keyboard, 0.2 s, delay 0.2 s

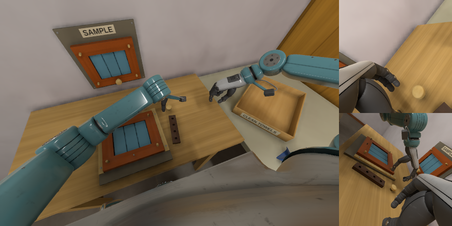R 208 416 359, -14 99 1, -99 -14 9, 13, tips 15 27 125, 15 67 126, 6 43 74. L -30 459 376, 1 100 0, 8 0 -100, 58, tips 15 -10 124, 24 -83 126, 6 -83 125. Base. Camera 1402, 0 82 57, 100 0 0

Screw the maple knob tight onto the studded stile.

L> d4 f12 w3 x1
